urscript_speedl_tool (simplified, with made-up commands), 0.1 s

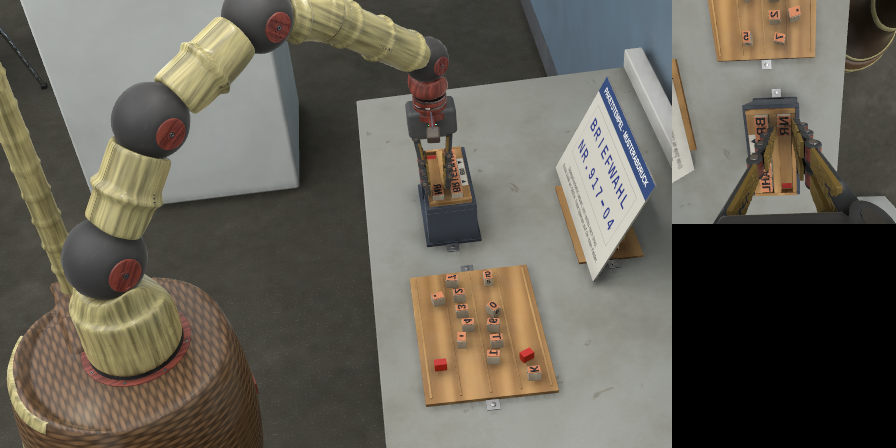R 39 1257 1592, 1 100 -1, -100 1 -4, 26. Camera 1385, -8 64 76, 99 13 0

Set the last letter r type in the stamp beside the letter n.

speedl(in_tool([0.081, 0.012, -0.068, -0.01, 0.01, -0.08]), a=5)
rq_move(205)
